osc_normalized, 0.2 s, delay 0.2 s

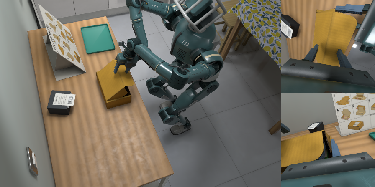R 511 -49 919, 97 -1 -24, -1 -100 -2, 20. L 501 56 978, 34 0 -94, -94 1 -34, 62. Base. Camera 770 920 2120, -24 -50 -83, -94 34 6

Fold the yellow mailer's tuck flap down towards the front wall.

[-0.034, 0.001, 0.009, 0.000, 0.000, 0.000, 0.63, 0.000, 0.000, 0.000, 0.000, 0.000, 0.000, -0.12, 0.000, 0.000, 0.000]
